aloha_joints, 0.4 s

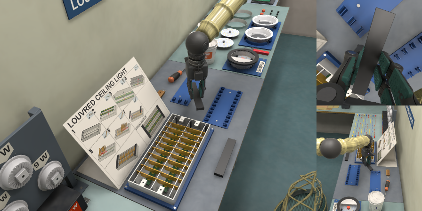R joints 108 37 58 106 99 67 -52, 719 -128 98, 0 0 -100, -90 -43 0, 31. Torso joints 606. Camera 515 742 812, 31 -69 -66, -94 -34 -8
[1.893, 0.643, 1.017, 1.856, 1.732, 1.161, -0.912, 0.27, 0.606]

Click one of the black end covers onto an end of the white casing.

[1.878, 0.607, 1.040, 1.854, 1.729, 1.167, -1.186, 0.00, 0.606]
